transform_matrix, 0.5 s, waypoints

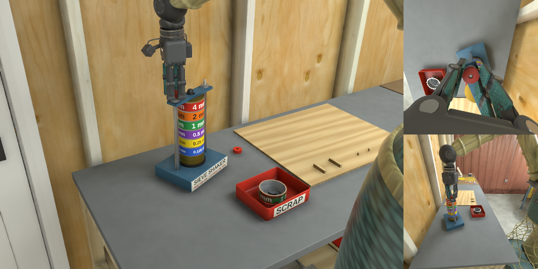R 851 38 306, 0 0 -100, 98 -20 0, 29. Camera -89 432 718, 78 -40 -48, -46 -89 0
matrix: 0.205 0.979 -0.001 0.851 0.979 -0.205 0.001 0.038 0.001 -0.001 -1.000 0.306; gripper: 0.029

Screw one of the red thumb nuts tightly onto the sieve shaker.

matrix: -0.525 0.851 -0.003 0.852 0.851 0.525 -0.006 0.037 -0.004 -0.006 -1.000 0.307; gripper: 0.042
